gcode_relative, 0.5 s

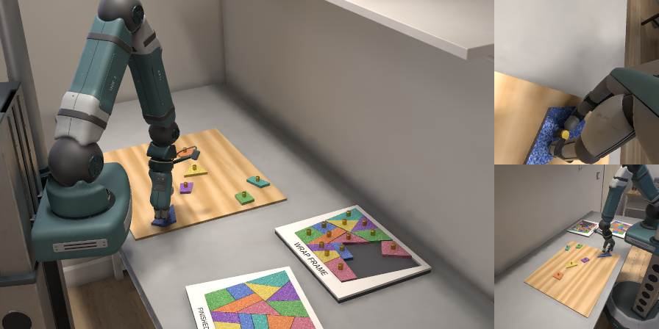R 218 238 25, -8 34 -94, -21 -92 -32, 12, tips 18 14 125, 19 43 118, 5 40 64. Base. Camera 302 -1335 985, 8 88 -46, 99 -11 -4

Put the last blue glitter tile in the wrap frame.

G91 G1 X0.0 Y0.0 Z0.0 A0.0 B0.0 C0.0 S0.0
M100 (thumb) 0.5 12.8 0.0
M100 (index) 0.8 -2.7 -1.3
